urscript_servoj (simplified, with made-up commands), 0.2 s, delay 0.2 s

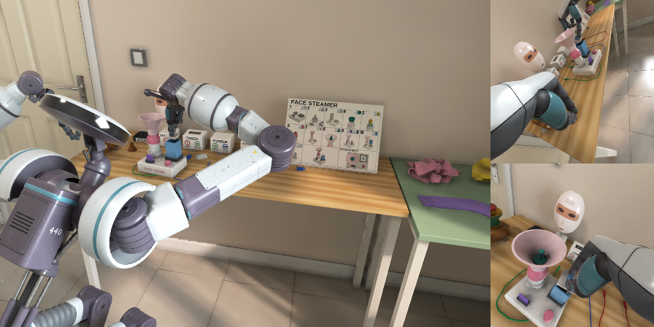R joints 149 33 -75 117 80 -80 70, 677 81 177, -2 17 -98, 94 35 4, 2, tips 22 42 152, 24 73 154, 9 55 80. L joints -25 77 108 131 116 -86 0, 464 421 153, -2 0 -100, -82 57 1, 0, tips 18 -49 152, 27 -64 155, 9 -55 85. Torso joints 145. Base. Camera -417 -834 722, 79 41 -44, 47 -88 3
right: servoj([2.6023, 0.5744, -1.3123, 2.0444, 1.3933, -1.4037, 1.2221])
right: rq_move(251)
right: set_thumb([0.022, 0.042, 0.152])
right: set_index([0.024, 0.073, 0.154])
right: set_middle([0.009, 0.055, 0.080])
left: servoj([-0.4348, 1.3508, 1.8919, 2.2834, 2.0161, -1.5016, 0.0016])
left: rq_move(255)
left: set_thumb([0.018, -0.049, 0.152])
left: set_index([0.027, -0.064, 0.155])
left: set_middle([0.009, -0.055, 0.085])
set_torso([0.145])
set_base([0.000, 0.000, 0.0000])

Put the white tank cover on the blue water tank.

right: servoj([2.5997, 0.5775, -1.3107, 2.0476, 1.3919, -1.4020, 1.2216])
right: rq_move(255)
right: set_thumb([0.023, 0.049, 0.150])
right: set_index([0.025, 0.065, 0.151])
right: set_middle([0.009, 0.055, 0.079])
left: servoj([-0.4336, 1.3504, 1.8932, 2.2838, 2.0174, -1.5032, 0.0025])
left: set_thumb([0.020, -0.051, 0.152])
left: set_index([0.027, -0.063, 0.154])
left: set_middle([0.009, -0.055, 0.084])
set_torso([0.144])
